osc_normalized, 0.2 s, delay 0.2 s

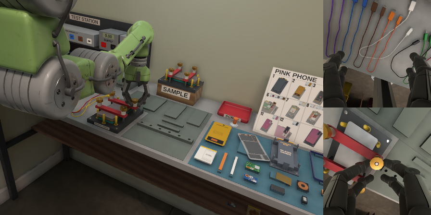R 540 -56 81, 0 0 -100, 65 -76 0, 22, tips 18 -19 148, 18 19 148, -18 15 147, -18 -15 147. L 496 480 145, 0 0 -100, 50 -87 0, 126, tips 18 74 147, 18 -74 147, -18 -74 147, -18 74 147. Base. Camera -122 -545 498, 77 43 -46, 54 -84 11

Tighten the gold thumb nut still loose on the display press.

[-0.013, 0.032, 0.001, -0.002, 0.001, -0.491, 0.93, -0.001, 0.077, -0.059, 0.000, -0.093, -0.091, 0.000, -0.086, -0.079, 0.000, 0.086, -0.079, 0.000, 0.000, 0.000, 0.000, 0.000, 0.000, -1.00, 0.000, 0.000, 0.000, 0.000, 0.000, 0.000, 0.000, 0.000, 0.000, 0.000, 0.000, 0.000, 0.000, 0.000, 0.000]
